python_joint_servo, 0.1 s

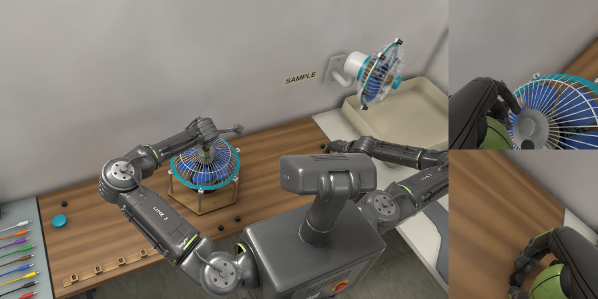R joints 99 87 -127 107 56 -31 41, 427 -448 19, -1 0 -100, 100 -2 -1, 24, tips 15 28 123, 23 66 125, 6 67 125, -10 40 65, -21 39 59. L joints 108 29 -106 103 70 -62 70, 527 48 202, -1 -3 -100, -98 22 1, 22, tips 16 -21 107, 17 -72 108, 6 -44 68, -10 -42 60, -22 -40 54. Torso joints 402. Base. Camera -281 403 1222, 58 -31 -76, -41 -91 6
right.servo_j([1.730, 1.522, -2.225, 1.859, 0.969, -0.539, 0.721])
right.gripper.move(0.024)
right.move_thumb(0.015, 0.028, 0.123)
right.move_index(0.023, 0.066, 0.125)
right.move_middle(0.006, 0.067, 0.125)
right.move_ring(-0.010, 0.040, 0.065)
right.move_little(-0.021, 0.039, 0.059)
left.servo_j([1.891, 0.515, -1.852, 1.802, 1.224, -1.075, 1.223])
left.gripper.move(0.022)
left.move_thumb(0.016, -0.021, 0.107)
left.move_index(0.017, -0.072, 0.108)
left.move_middle(0.006, -0.044, 0.068)
left.move_ring(-0.010, -0.042, 0.060)
left.move_little(-0.022, -0.040, 0.054)
torso.move(0.402)
base.move(0.000, 0.000, 0.000)

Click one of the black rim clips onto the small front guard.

right.servo_j([1.729, 1.527, -2.224, 1.861, 0.961, -0.533, 0.724])
right.gripper.move(0.028)
right.move_thumb(0.015, 0.026, 0.124)
right.move_index(0.024, 0.068, 0.125)
right.move_middle(0.006, 0.068, 0.125)
right.move_ring(-0.011, 0.040, 0.066)
right.move_little(-0.021, 0.038, 0.060)
left.servo_j([1.901, 0.516, -1.844, 1.799, 1.242, -1.083, 1.210])
left.gripper.move(0.021)
left.move_thumb(0.016, -0.022, 0.107)
left.move_index(0.016, -0.072, 0.108)
left.move_middle(0.006, -0.044, 0.074)
left.move_ring(-0.010, -0.040, 0.063)
left.move_little(-0.021, -0.039, 0.058)
